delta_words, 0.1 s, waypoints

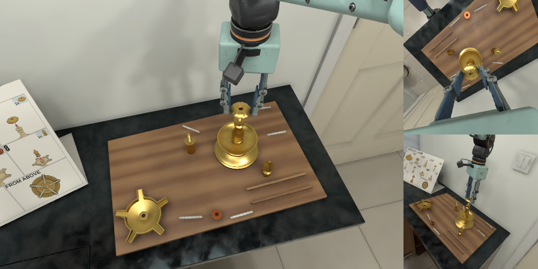R 62 452 370, -1 100 1, -99 -1 12, 46. Base. Camera 657, -4 83 55, 100 5 0

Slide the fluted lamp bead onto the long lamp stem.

R down 8 cw 1 close 12 B500500500
